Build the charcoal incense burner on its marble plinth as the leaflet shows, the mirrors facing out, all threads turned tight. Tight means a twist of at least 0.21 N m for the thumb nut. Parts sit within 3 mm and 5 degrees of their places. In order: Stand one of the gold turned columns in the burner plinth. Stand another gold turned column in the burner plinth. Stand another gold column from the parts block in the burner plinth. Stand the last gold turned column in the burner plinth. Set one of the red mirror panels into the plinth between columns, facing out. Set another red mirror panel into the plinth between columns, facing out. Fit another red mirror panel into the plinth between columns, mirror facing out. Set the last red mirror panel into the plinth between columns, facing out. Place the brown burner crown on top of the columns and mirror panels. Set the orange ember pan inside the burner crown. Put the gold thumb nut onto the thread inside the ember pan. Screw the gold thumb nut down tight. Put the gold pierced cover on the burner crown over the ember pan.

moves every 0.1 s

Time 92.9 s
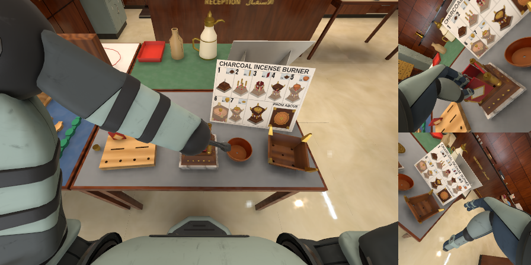C556 R618559294500600501500499600081t513489603i520589604m505590605r491534555e562501253 L499617319500600500500500400001t513468604i519455605m505455605r492464547e459514279 E500555

L499524498
L499510498
hold
hold
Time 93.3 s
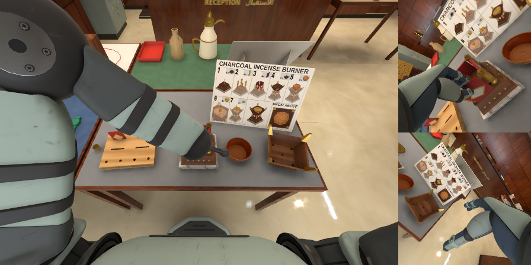C556 R618559293500600501500499600081t513489603i520589604m505590605r491534555e562501254 L499622320500600500500500400001t513468604i519455605m505455605r492464547e463518283 E500555

hold
Lt502480491i498511495
hold
hold
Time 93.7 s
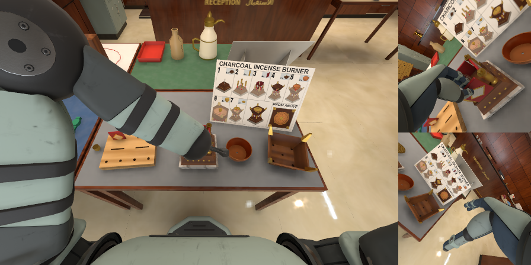C556 R618559294500600501500499600081t513489603i520589604m505590605r491534555e562501254 L499621320500600500500500400000t512468604i519455605m505455605r492464547e463518283 E500555

L498500499
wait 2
L499499499
hold
L499499499501500500500
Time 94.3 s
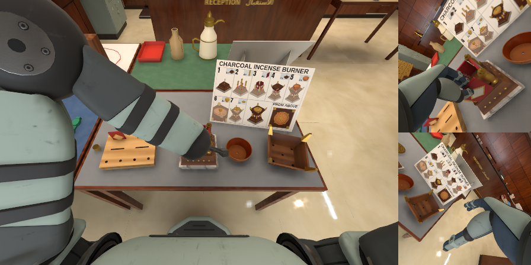C556 R618559294500600501500499600081t513489603i520589604m505590605r491534555e562501254 L498622320500600500500500400000t512468604i519455605m505455605r492464547e463518283 E500555

L500501501502501501500
L500502502503501501500
L500502502504501501500
L500502502503501501500
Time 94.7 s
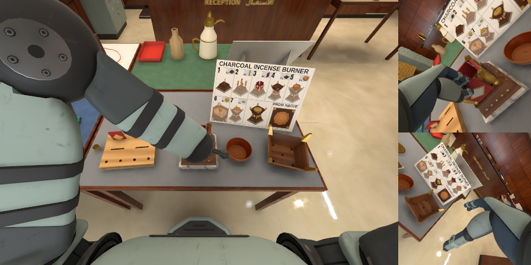C556 R618559294500600501500499600081t513489603i520589604m505590605r491534555e562501254 L499622321499600505498504400000t512468604i519455605m505455605r492464547e465518283 E500555

L500502503
L499501505
L498501505
L499501503
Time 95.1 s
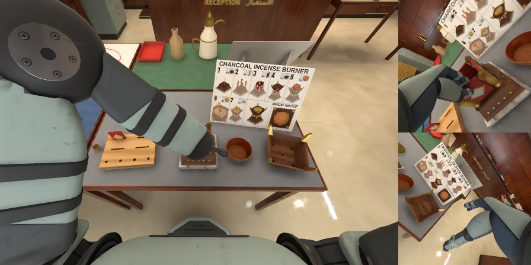C556 R618559294500600501500499600081t513489603i520589604m505590605r491534555e562501254 L499623323498600505498505400000t512468604i519455605m505455605r492464547e466520284 E500555

hold
hold
L499500499
hold
L499501500
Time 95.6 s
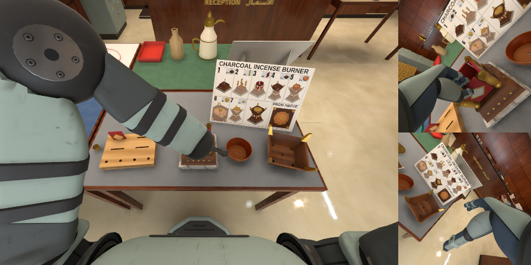C556 R618559294500600501500499600081t513489603i520589604m505590605r491534555e562501254 L499624323498600505498505400000t512468604i519455605m505455605r492464547e466520284 E500555

L499502500
L499502500
L499502499
L499502499
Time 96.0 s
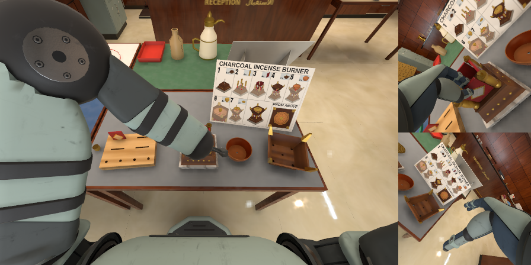C556 R618559294500600501500499600081t513489603i520589604m505590605r491534555e562501254 L499625324498600505498505400000t512468604i519455605m505455605r492464547e466521285 E500555

L499503499
L499503499
L499504499
L499504499
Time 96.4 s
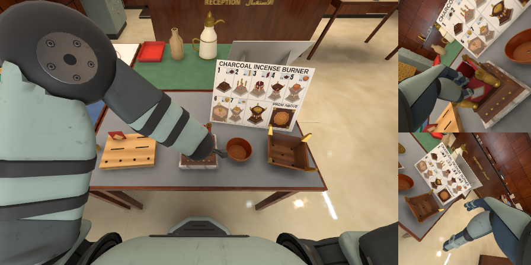C556 R618559294500600501500499600081t513489603i520589604m505590605r491534555e562501254 L499626324498600505498505400000t512468604i519455605m505455605r492464547e467522285 E500555

L499503499
L499503499
L499502499
hold
hold
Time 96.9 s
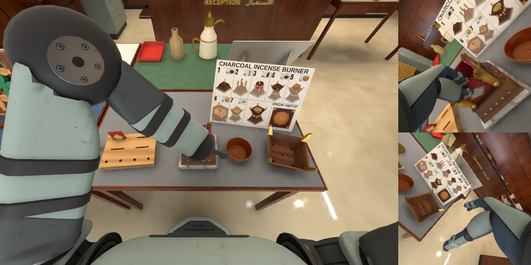C556 R618559294500600501500499600081t513489603i520589604m505590605r491534555e562501254 L499628324498600505498505400000t512468604i519455605m505455605r492464547e468523286 E500555

Lt501488496i499507498m500506497
Lt500498500i500501500m500501500
Lt500501500i500499500m500499500
hold
Lt500500499i500499499m500499499
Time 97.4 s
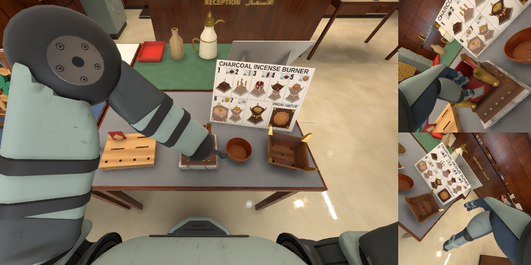C556 R618559294500600501500499600081t513489603i520589604m505590605r491534555e562501254 L499628324498600505498505400004t512470604i519453606m505454605r492464547e468523286 E500555

Lt500500499i500499500m500499500
L499500499t500504500i500496500m500496500
Lt500505500i500494500m500494500r500501504
hold
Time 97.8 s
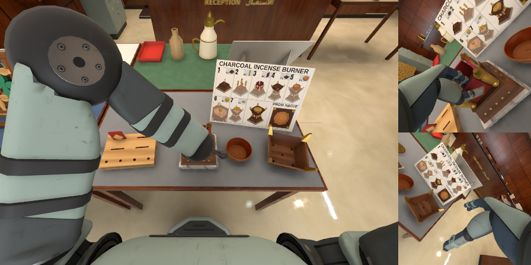C556 R618559294500600501500499600081t513489603i520589604m505590605r491534555e562501254 L499628324498600505498505400012t512474604i519449605m505450605r492465548e468523286 E500555

Lt500501500i500497500r500500505
L499495499r500501505
L499484500m501498500r500501504
L499469500m501498500r500501503
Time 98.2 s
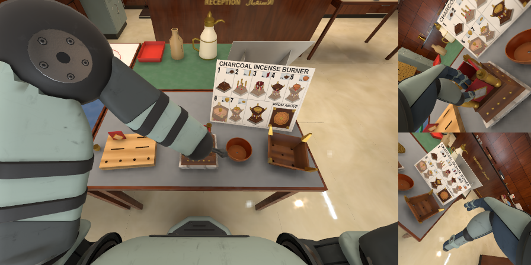C556 R618559294500600501500499600081t513489603i520589604m505590605r491534555e562501253 L499624324498600505498505400014t512474604i520447605m505448605r492466554e467521285 E500555

L497450500
L486447502r500500501e462474477
L464466507500499500500e452485488
L444491513499498500500t500502500i500498500m500498500e447497500
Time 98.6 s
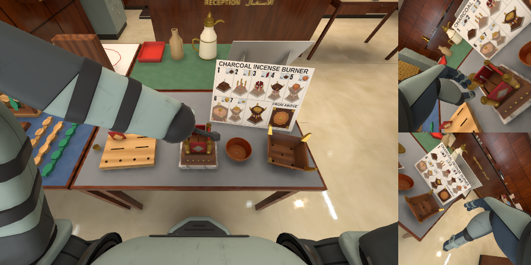C555 R618559294500600501500499600081t513489603i520589604m505590605r491534555e562501254 L489607326499600505499505400015t512474604i520447605m506446605r492466555e451511277 E500555

L435508517499498500500e445507507
L434516517499498500500t500504500i500497500m500497500e444514508
L435518516499497500500i500497500e443519505
L435518515
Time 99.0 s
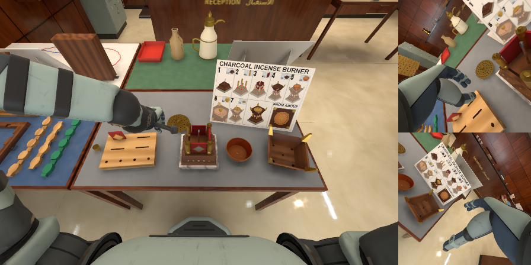C556 R618559294500600501500499600081t513489603i520589604m505590605r491534555e563501253 L462614333499600503502503400021t512478604i520444605m506444605r492466555e427516279 E500555

L434518515500498500500
L434518515499497500500
L434518515499497500500
L435518516499498500500
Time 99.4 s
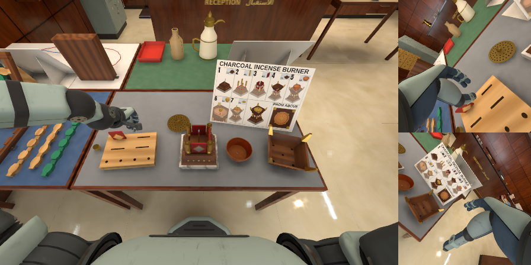C556 R618559293500600501500499600081t513489603i520589604m505590605r491534555e563501253 L434622340500600501506501400022t512478604i520443605m506443605r492466555e404527275 E500555

L435518516500498500500
L438519514500498500500
L445524512500498500500e477528494
L458526510e485526501
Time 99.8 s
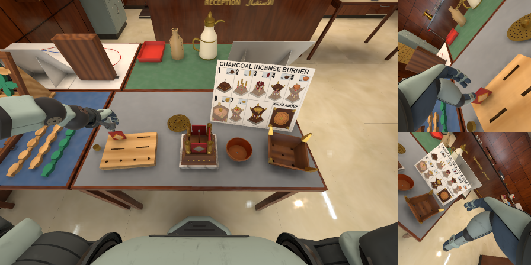C556 R618559294500600501500499600081t513489603i520589604m505590605r491534555e563501254 L410632346500600501509501400022t512478604i520443605m506443605r492466555e391539269 E500555

L477524505e493519506
L492517502500500500500e499511507
L499507500e500505504
Le501502503
